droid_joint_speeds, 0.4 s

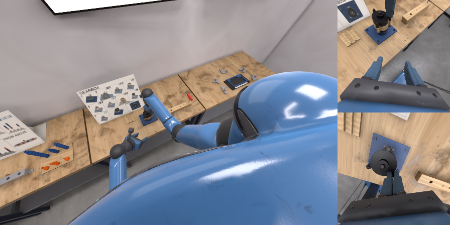R joints -11 21 80 0 -101 161, 556 -124 110, 0 1 -100, 50 -87 -1, 7. L joints -20 -18 120 22 -68 145, 394 20 136, 39 -52 -76, -80 -60 0, 60. Torso joints 831. Base. Camera 90 -31 881, 45 -24 -86, -47 -88 0

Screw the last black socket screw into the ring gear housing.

[-0.01, 0.01, -0.02, 0.00, 0.00, 0.18, 1.00, 0.01, 0.00, 0.00, 0.01, 0.00, -0.01, 0.36, 0.000, 0.000, 0.000, 0.000]
